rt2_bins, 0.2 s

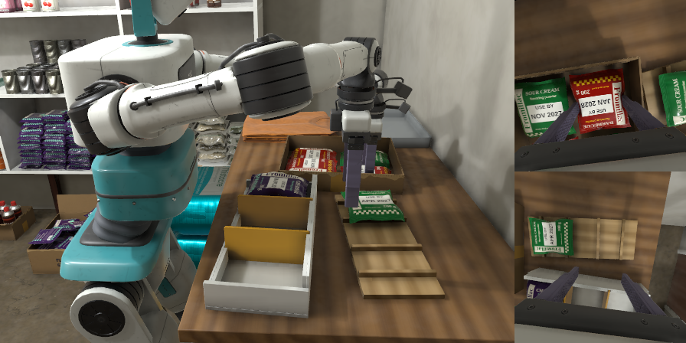R 470 -120 168, 0 0 -100, -12 -99 0, 102. L 595 264 31, 0 -1 -100, -15 -99 1, 103. Base. Camera 307 -918 560, -2 91 -40, 100 1 -3

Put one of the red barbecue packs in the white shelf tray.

0 128 128 128 128 128 128 51 129 130 130 127 128 128 5 128 128 128
